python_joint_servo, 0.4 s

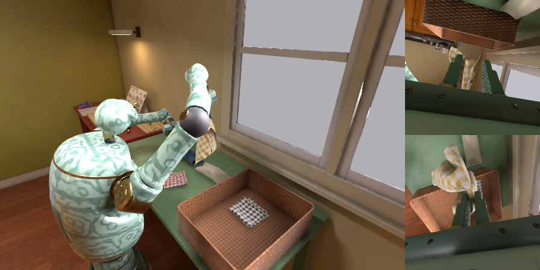R joints 152 19 -106 78 -96 116 -74, 504 -100 463, 31 -1 -95, 95 0 31, 9. L joints 88 60 -72 102 157 -69 -41, 499 147 261, 1 -90 -43, 100 1 0, 34. Torso joints 277. Base. Camera -74 -822 819, 54 72 -43, 80 -60 0
right.servo_j([2.658, 0.337, -1.849, 1.355, -1.683, 2.017, -1.285])
right.gripper.move(0.009)
left.servo_j([1.540, 1.045, -1.252, 1.776, 2.744, -1.202, -0.720])
left.gripper.move(0.034)
torso.move(0.277)
base.move(0.000, 0.000, 0.000)

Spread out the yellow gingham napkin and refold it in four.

right.servo_j([2.659, 0.337, -1.849, 1.356, -1.683, 2.018, -1.284])
right.gripper.move(0.006)
left.servo_j([1.540, 1.047, -1.251, 1.778, 2.745, -1.203, -0.721])
base.move(-0.001, 0.106, 0.000)
